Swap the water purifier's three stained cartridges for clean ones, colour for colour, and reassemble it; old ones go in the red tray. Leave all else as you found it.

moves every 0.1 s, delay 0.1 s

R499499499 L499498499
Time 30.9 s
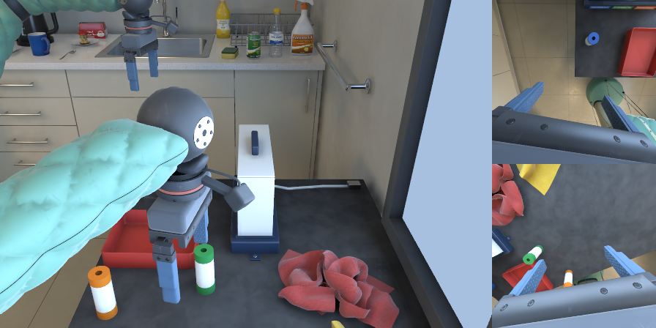C529 R479603361500600500478500402110e404563260 L433586517500600500478500402110e323543579

R499497499 L499497499
R499493499e503496503 L498493499e506495501
R498486499e503490503 L498486499e506488501
R498480499e503484503 L498480500e507482501
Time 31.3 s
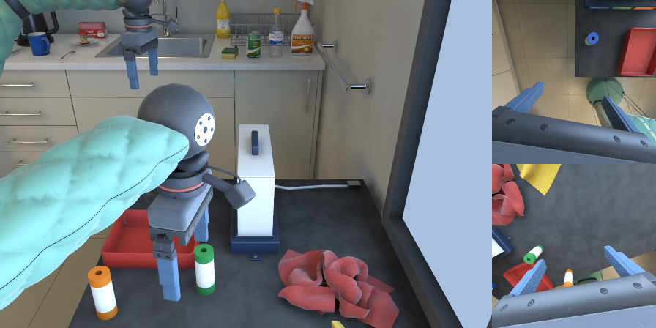C529 R479601361500600500478500403110e404562260 L433584517500600500478500402110e323542579

R499477499e504481504 L499476500e507479501
R499473500e503479504 L499472499e507478500
R499474500e503480504 L499474499e507479500
R499476499e503481504 L499477499e507480501
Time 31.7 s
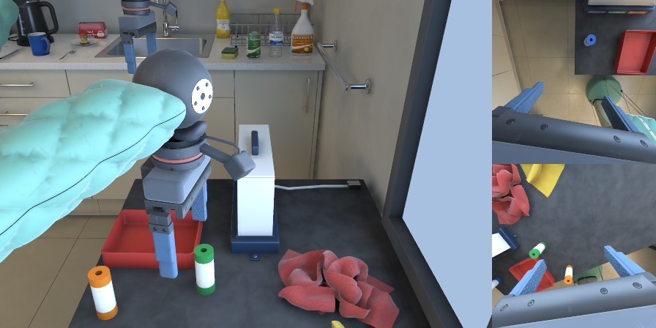C529 R479591361500600500478500403110e404553260 L433574517500600500478500403110e323533579

R498477499e503481503 L499478499e507480501
R498478499e503482503 L498478499e507481501
R499480499e504483503 L498479500e507481501
R499478499e504482504 L498477500e507480501
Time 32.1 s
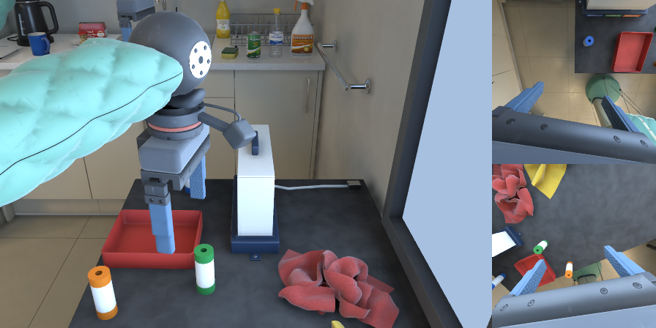C529 R479581361500600500478500403110e404544260 L433564517500600500478500402110e323524579

R498477499e504481504 L498477499e507479500
R498479499e503482503 L498479499e507480500
R498481499e504483504 L499480499e508482501
R499479500e504483504 L499479499e508481501
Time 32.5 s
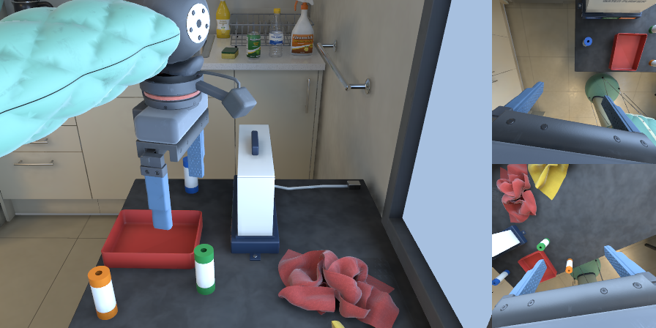C529 R478573361500600500478500403110e404535260 L433555517500600500478500402110e323515579

R499477500e504482504 L499478499e507480501
R499479499e504483503 L498479499e507481501
R498478499e503482503 L498478499e507480501
R498479499e503481503 L498479499e507480501
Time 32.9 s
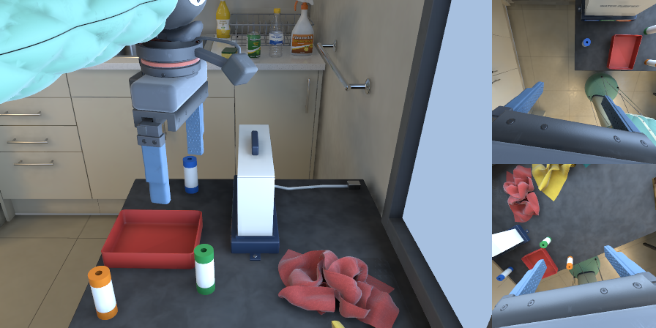C529 R479564361500600500478500403110e404526260 L433547517500600500478500403110e323506579

R498484499e504484503 L498483499e507482501
R499490499e504490503 L499489499e508487501
L499495499
hold
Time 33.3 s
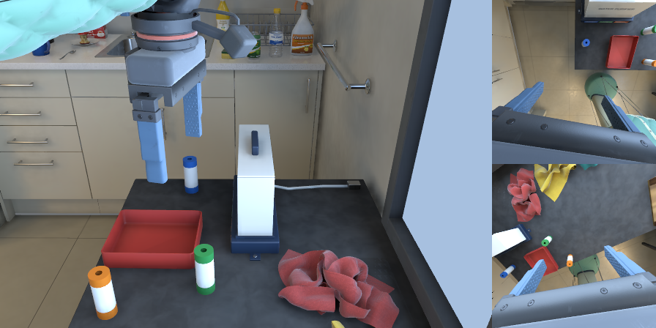C529 R478558361500600500478500403110e404518260 L433541517500600500478500402110e323498579

R499498499
hold
hold
B500500502
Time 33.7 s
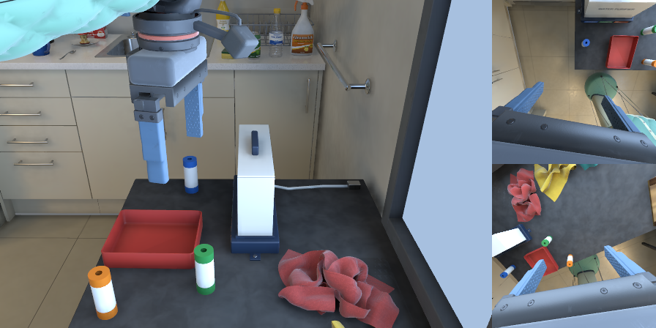C529 R479558361500600500478500403110e404518260 L433541517500600500478500402110e323498579

B500500511
B500500527
B500500543
B500500555
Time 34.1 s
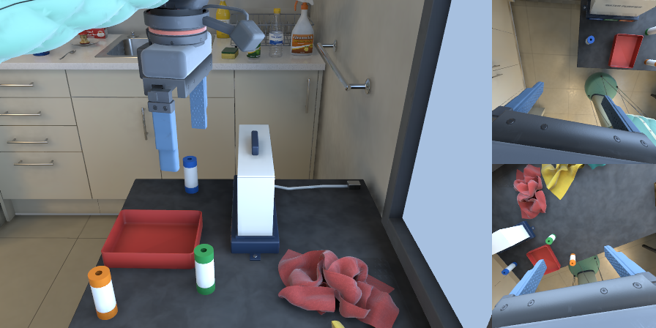C529 R481558371500600500483500401110e410518264 L427541524500600500483500401110e316498580

B500500562
B500500562
B500500557
B500500547
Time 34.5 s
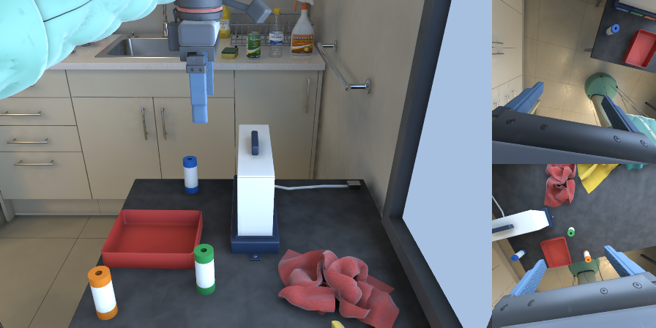C529 R483558402500600500499500400110e432518286 L405541544500600499499499400110e284498580

B500500530
B500500514
hold
L499498499
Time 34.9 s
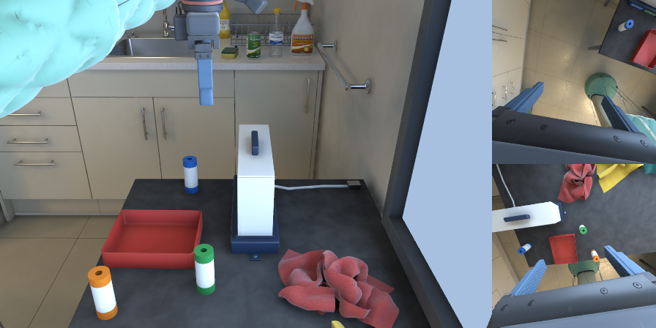C529 R483558419500600500509500400110e443518299 L391541553500600500509500400110e267498578

hold
hold
hold
hold
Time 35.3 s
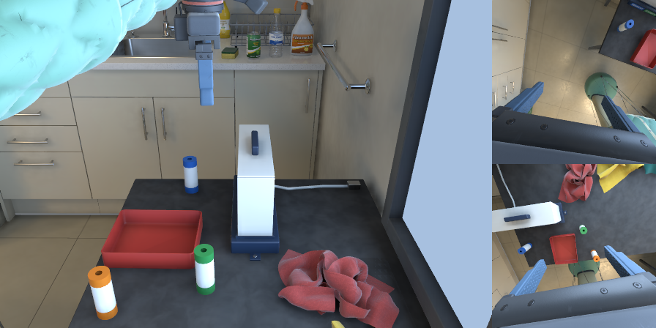C529 R482558419500600500509500400110e443518300 L391541554500600500509500400110e267498578

hold
hold
R501502503500502500497 L502504499500500499500
R503506509500505500490 L506512500500500497500
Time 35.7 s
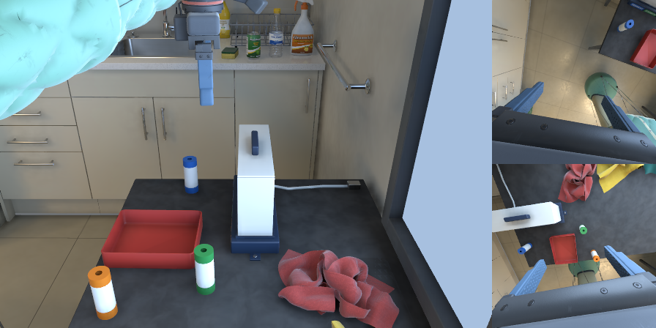C529 R483558419500600500509500400110e443518300 L391541553500600500509500400110e267498578

R507512518500508500500 L513525503501501495500
R510518526500511500490 L520535504501501493500
R513523532500515500500 L524541504501501492500
R515526536500517499490 L526545504501501491500
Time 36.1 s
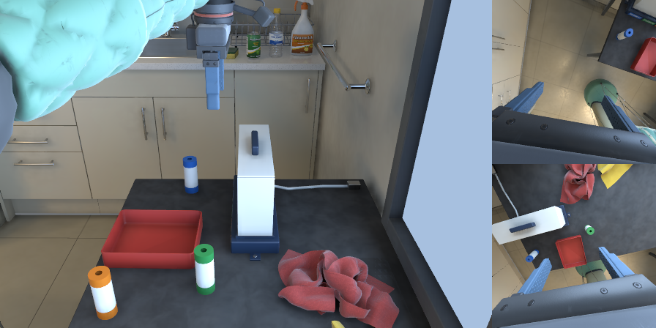C529 R487565429499600499494499400090e446520307 L399554555508600500508500400110e270503582

R515526536501517499500e511509541 L526546503502501491500
R514526535501517499490 L525545503502501491500
R514525535501517499500 L526544503501501490500
R515526536500517500490 L527544503501501490497
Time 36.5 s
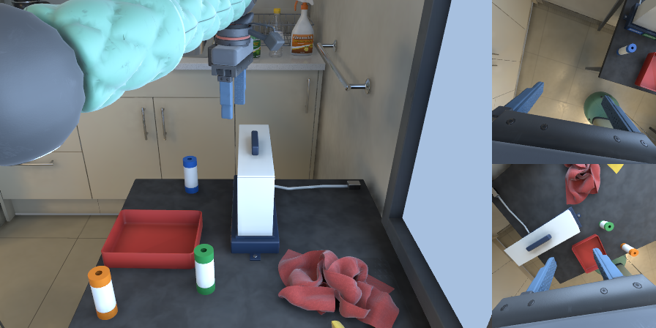C529 R494577445500600500468500405070e451523323 L411575557521598502507500400110e276512587

R516527537500517500500 L533542501501501492500
R515526536500517499493 L537535498501501495491
R512521529501514499500 L536524494
R509514520501510499500 L532512491501500500500
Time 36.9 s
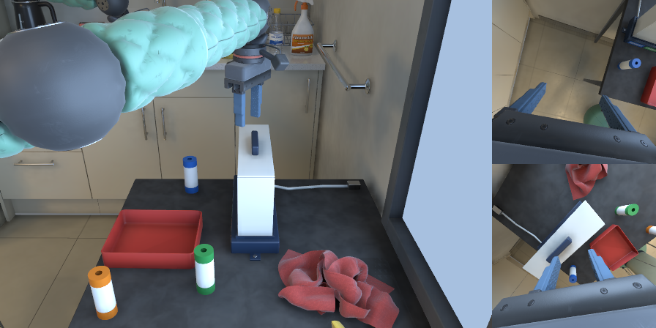C529 R501590461499600499445499416053e454530342 L426593558530595502505501400101e287524594

R506510516501508499497 L530506488501501502494
R504507511501506499500 L526503491500500502500
R502504507500503500500 L523502493500500502500
R501502504500502500500 L522500492500500502500
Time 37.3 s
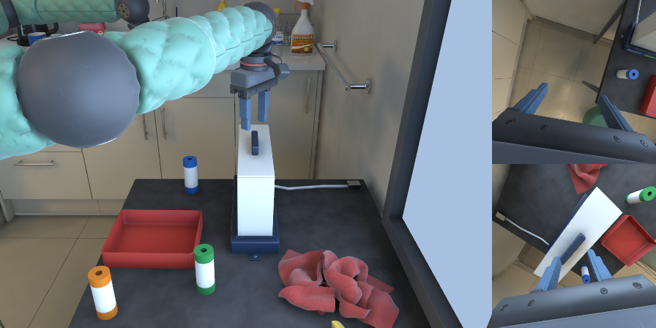C529 R504594468500600500436500423050e454533350 L439596554527596502505501400095e305552600

R501502503500502500500 L522500491500501502500e549566493
R500501502500507499500 L525500490500501503493
R499499500500517499500 L532500489500500504500
R499498499501526500500e499499510 L538501486500500505493
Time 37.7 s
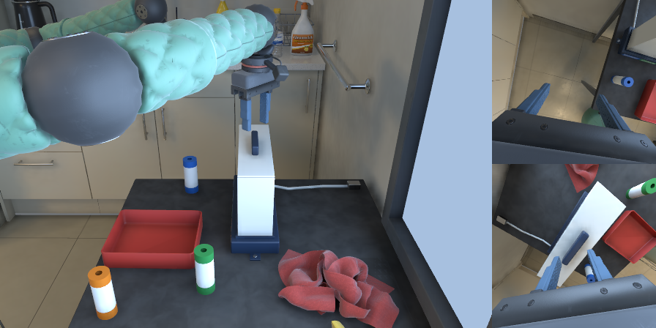C529 R505596470500600500429500429050e454534353 L450597551523597501504501400088e323578598

R499499499501532500500 L543502484500501505500
R498498499500536500500 L548502483500501505493
R499498499500536500500 L548501483501501506500
R499497499500536500500 L548501483501501506494
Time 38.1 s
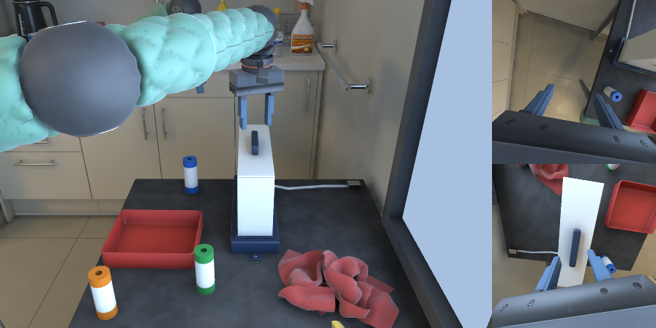C529 R505596470500600500404500471050e454531353 L470599544514599501502500400074e352595588

R498497499500526500500 L551502482500501505500e561503470
L550502483500501505494e553483477
L546501485500501505500e546471482
L542501487500501504500e540467484
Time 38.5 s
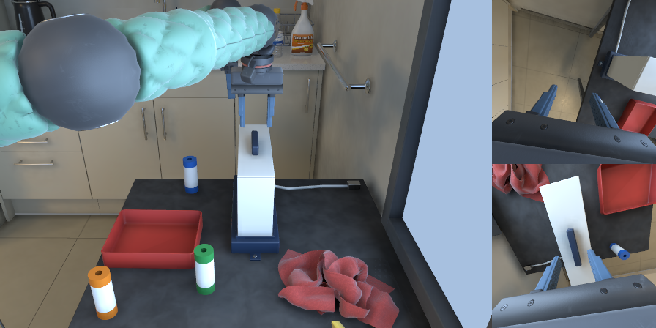C529 R505596470500600500400500500050e453529353 L493600536505600500500500400062e377595576

L531501491500500503500e530472487
L519499495500500502500e520478491
L508499498e510489495
L501498499499500499497
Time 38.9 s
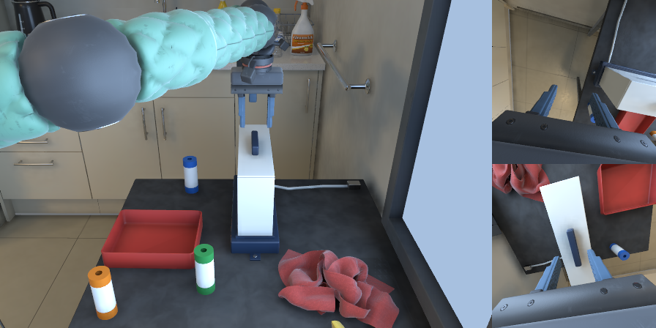C529 R505596470500600500400500500050e453529353 L505601532499600501500501400062e390582572

L499499499499500499497
L499499499
hold
L499498499
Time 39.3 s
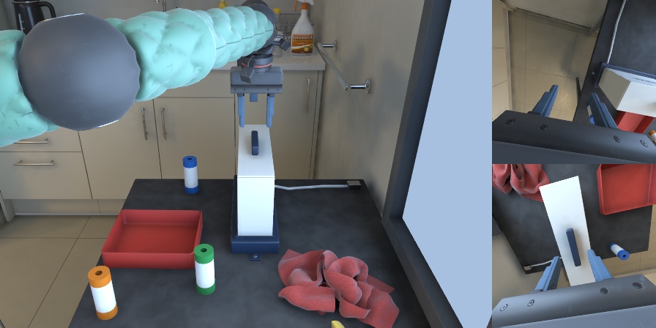C529 R505596470500600500400500500050e453529353 L505601532500600500499500400059e390581572

hold
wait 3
R498497498 L498497499
R497497498 L497496499
hold
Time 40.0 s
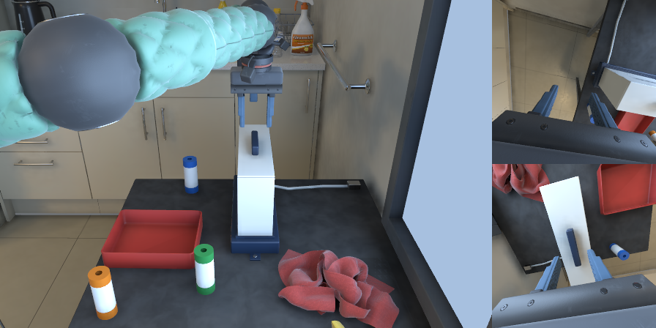C529 R505596470500600500400500500050e453529353 L505601533500600500499500400059e389581572

hold
R499498499
hold
R499500499
R499503498
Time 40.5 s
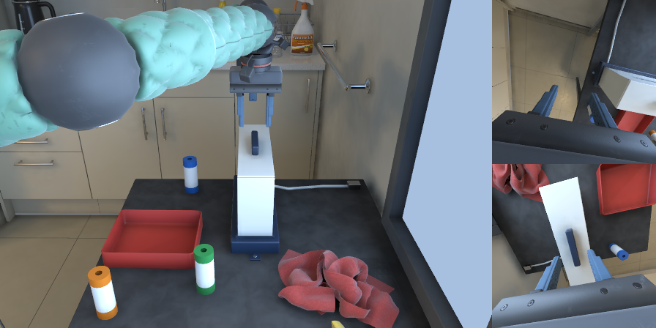C529 R505595470500600500400500500050e453529353 L505601533500600500499500400059e389580572

R500509498500501500500
R500515498
R499518499
R499519499
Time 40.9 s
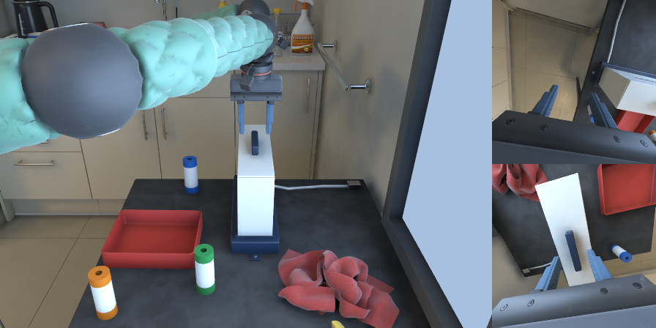C529 R505601470500600500400500501050e454531353 L505600533500600500499500400059e389580572

R499516499
R499512498
R499506498
hold
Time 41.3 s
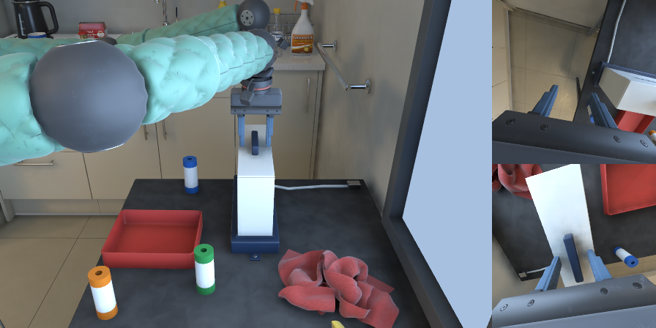C529 R505608470500600500400500501050e455535353 L505601533500600500499500400059e389580572

hold
R498498499501500500460
R499498499501500500460
R499498499500500500460
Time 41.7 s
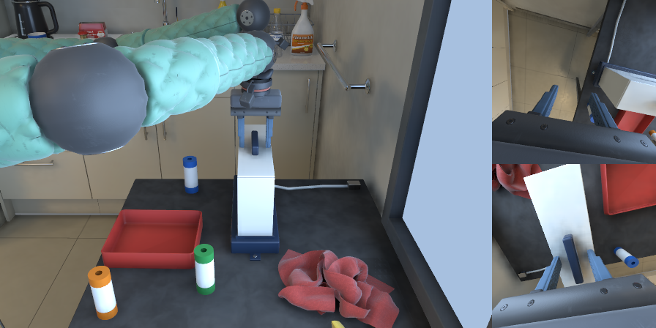C529 R505608469500600500400500501042e455536353 L505600533500600500499500400059e389580572

R499498500500500500469
hold
hold
R498495499
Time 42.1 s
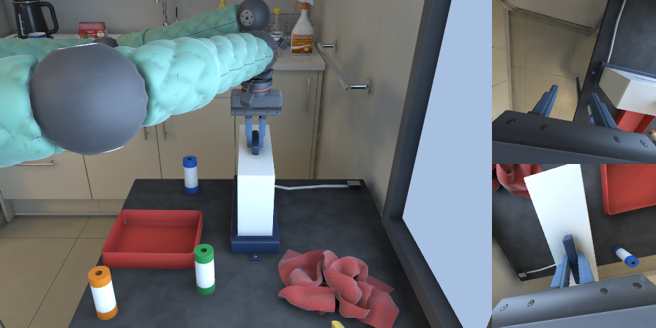C529 R505608470500600500400500501016e455536353 L505600533500600500499500400059e389580572

R499489498
R499478498
R499466499
R498455499e496483511
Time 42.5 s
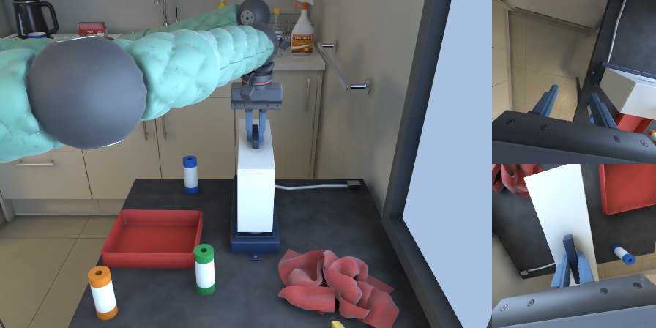C529 R505603470499600500400499501016e454534353 L505601533500600500499500400059e389580572

R498451499500500499500
R499447499
R499449499
R499452497
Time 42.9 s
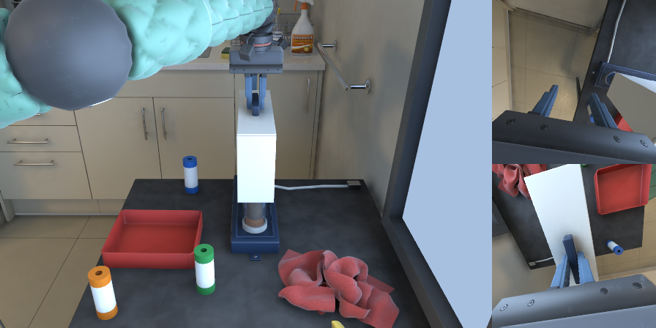C529 R505582470500600500400500501016e452523353 L505600533500600500500500400059e389580572

R499459495
R498469488
R497479478
R496489467
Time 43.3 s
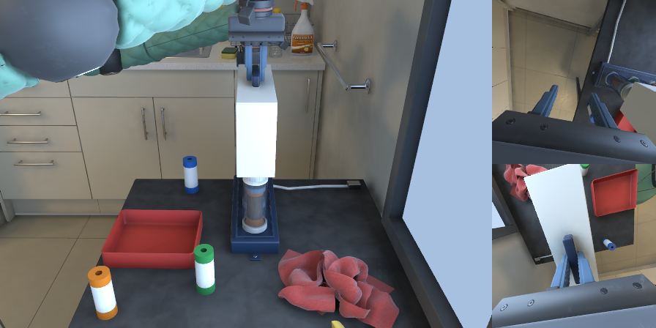C529 R504567466500600500400500501016e450516351 L505601533500600500499500400059e389580572

R495495456
R494497448e500502460 L499498498
R493497445e498502457
R492497445e497505458
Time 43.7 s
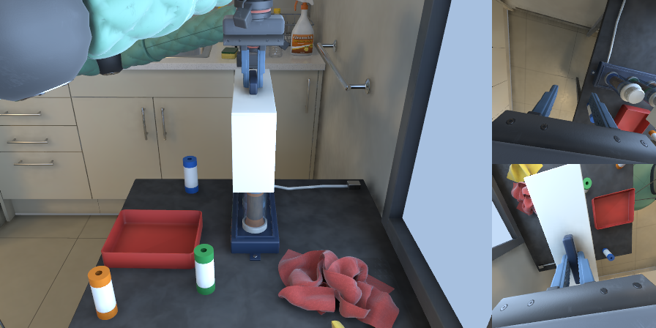C529 R503565447500600500400500501016e449514333 L505601532500600500499500400059e389580572

R493498446e495506459
R494498445e493506458
R493498446e492506460
R493499446e491508460
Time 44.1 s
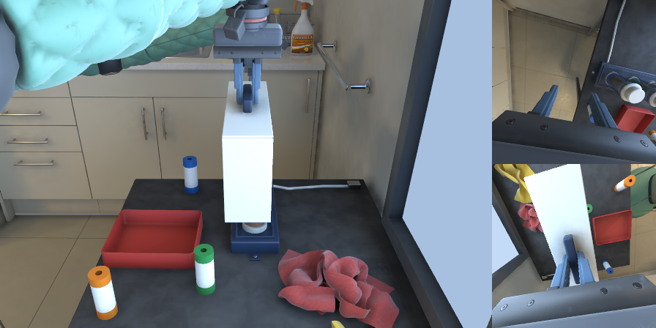C529 R500565423500600500400500501016e445513311 L505600533500600500500500400059e389581572

R494501446e490509461
R494507447e489512462
R493514450e489515464
R494520451e489517466
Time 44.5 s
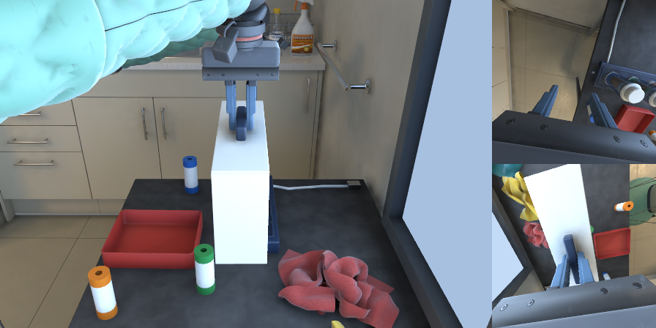C529 R497568400500600500400500501016e438515290 L505600532500600500499500400059e389581572

R495523453
R494526454
R494526454
R494527454
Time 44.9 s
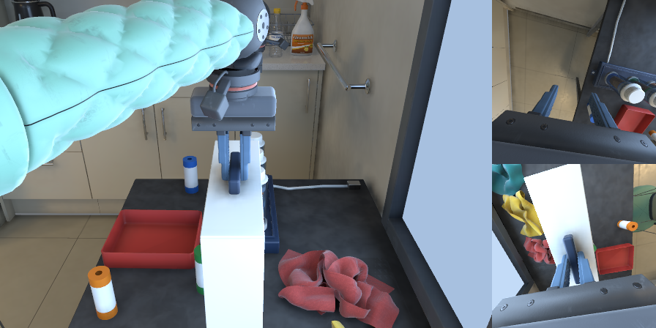C529 R495580380500600500400500501016e431522272 L505601532500600500499500400059e389581572

R494528455e485520472
R494530456e485518475
R495531457e485520476
R495531459e486519479
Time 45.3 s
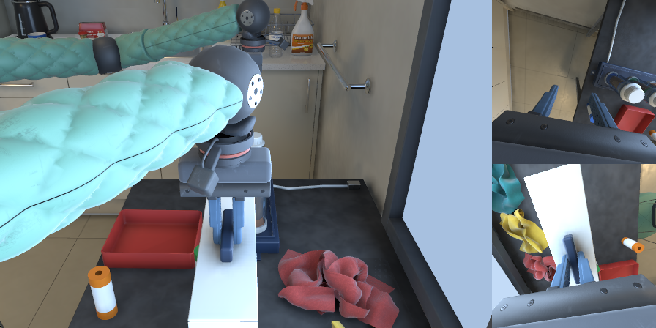C529 R493592363500600500400500501016e422530257 L505600532500600500499500400059e389581572

R495529462
R496522470
R496516479
R497507489
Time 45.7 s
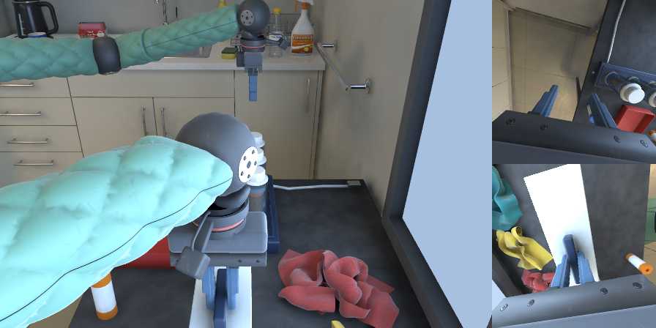C529 R491606346500600500400500501016e413538246 L505600532500600500500500400059e389581572

hold
hold
hold
hold
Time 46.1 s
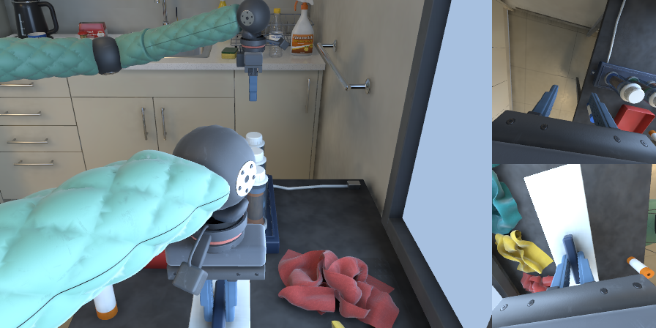C529 R491607344500600500400500501016e412539245 L505600532500600500499500400059e389581572

hold
hold
R500498500
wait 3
R499503500
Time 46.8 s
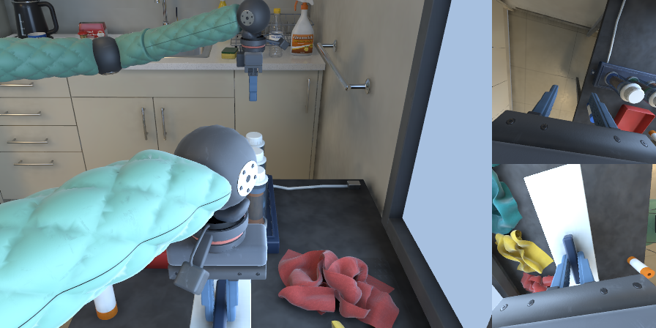C529 R491607344500600500400500501016e412539245 L505600532500600500499500400059e389581572

R500509500
R500514500499499501500
R500516500
R499515500500500500500
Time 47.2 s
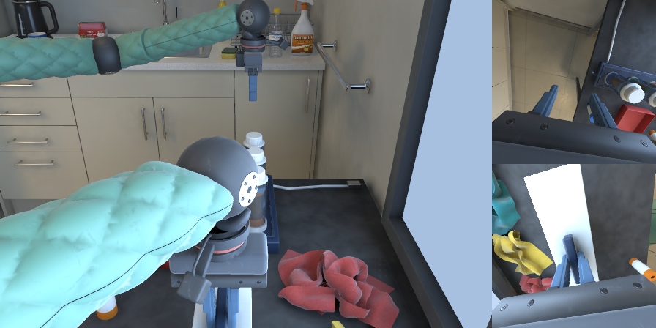C529 R491612344500600500400500500016e413541245 L505600532500600500500500400059e389581572

R498511499
R498504499
hold
hold
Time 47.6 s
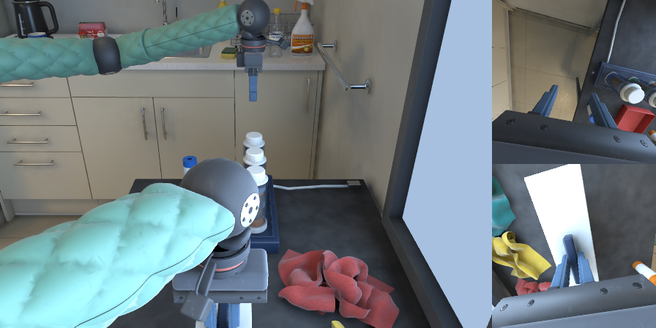C529 R491617344500600500400500500016e413543245 L505600532500600500499500400059e389581572

hold
R499500500500500500538
hold
R499500499
hold
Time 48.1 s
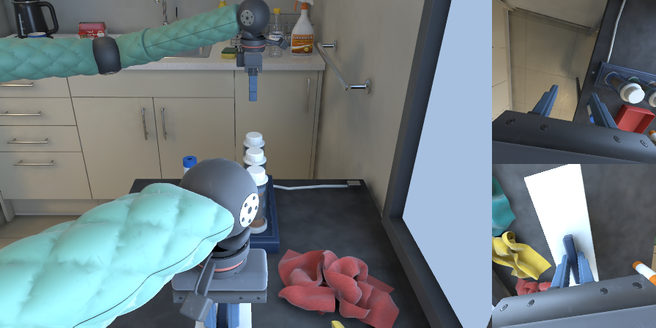C529 R491617344500600500400500500021e413543245 L505600532500600500499500400059e389581572

hold
hold
R499497500
R499492500e505497505
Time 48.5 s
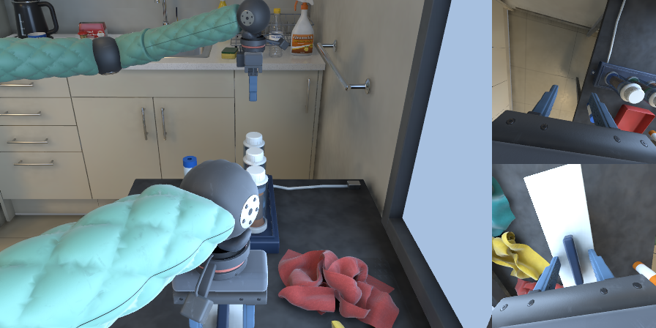C529 R491618344500600500400500500054e413543245 L505600532500600500499500400059e389581572

R499486500e505493506
R499479503500501500500
R500476508500503500500
R502480518500507500500
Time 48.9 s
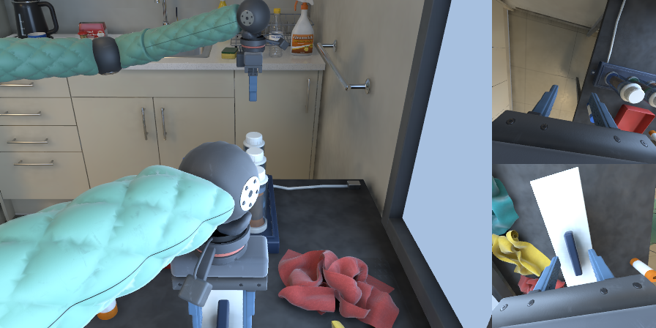C529 R491611345500600500400500502054e413540246 L505600532500600500500500400059e389581572

R503489528500511500500
R504495538500515500500
R504498544500517500500e531495537
R504499546500518500500e531493540
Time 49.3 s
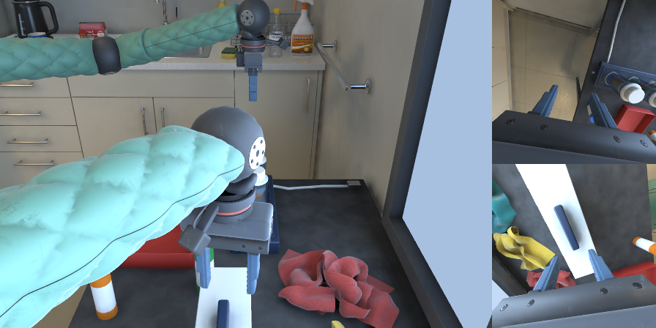C529 R493607359499600500402499520054e420538253 L505600532500600500500500400059e389581572

R504498546500518499500
R505498547500519499500
R505498546500518500500
R505499546500518500500
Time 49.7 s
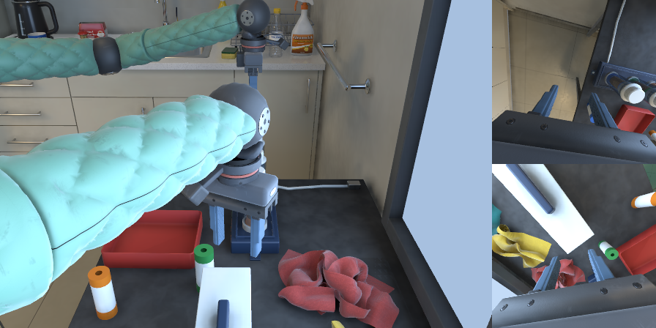C529 R496607380500600499411500546054e432534269 L505601533500600500499500400059e389581572

R504499547500518500500e525498546
R504498545501518499500
R504498546501519499500
R505499545500518500500
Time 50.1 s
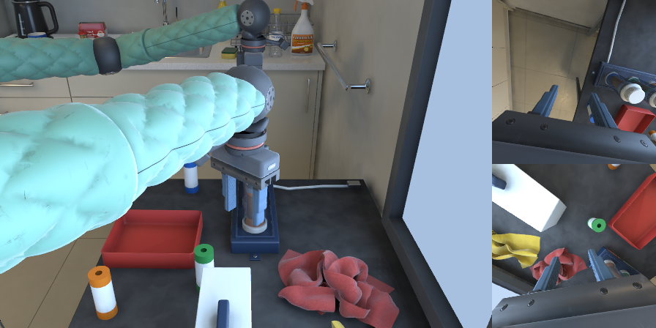C529 R499607401500600500428500569054e441532286 L505601533500600500499500400059e389580572

R505499546500518500500
R505499545500518499500e516501549
R504498545500518499500e514500550
R504497546501518500500e513503551
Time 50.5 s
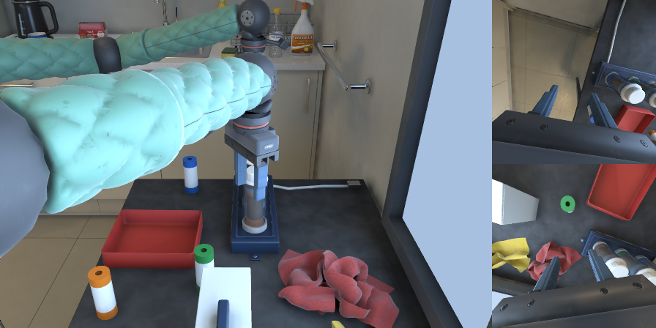C529 R501607419499600499447500585054e448531305 L505601533500600500499500400059e389581572

R505498545501518500500
R504499543500517499500
R503500537500515499500
R502501526500511499500
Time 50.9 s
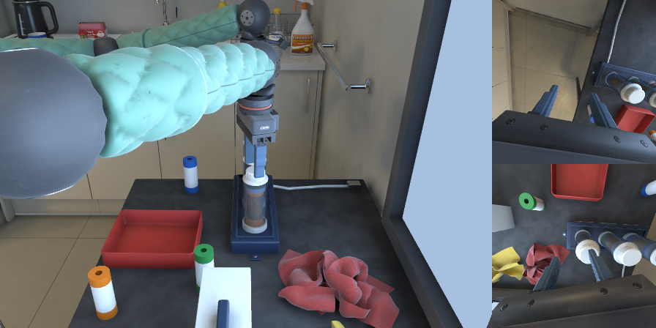C529 R504607441499600499474501597054e453531324 L505601533500600500499500400059e389581572

R501501514501510500500
R500499505501525500500
R499498500500544499500
R499498499500552499500
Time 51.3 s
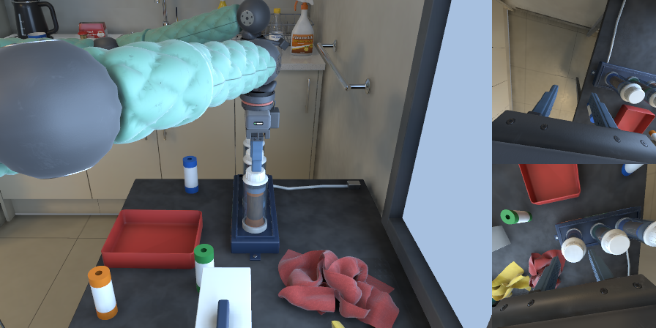C529 R505608447499600500506500600054e453531332 L505601532500600500499500400059e389581572

R499498500500555500500e500496513
R499498499500555500500
R499498499500553500500
R499499498500554500500
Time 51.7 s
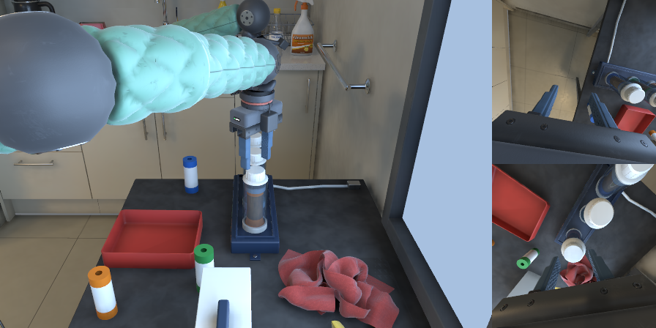C529 R505608448500600500578500563054e453526334 L505601533500600500500500400059e389581572

R499498499500550500500e499493514
R499498499500531500500
hold
R499498499500502500500
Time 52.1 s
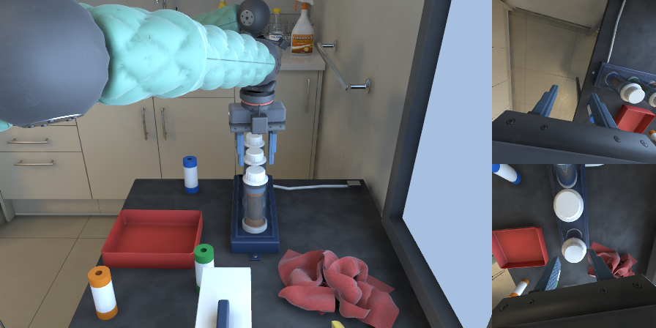C529 R505608447500600500599501511054e451521336 L505600532500600500499500400059e389580572

hold
hold
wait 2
R499498498
hold
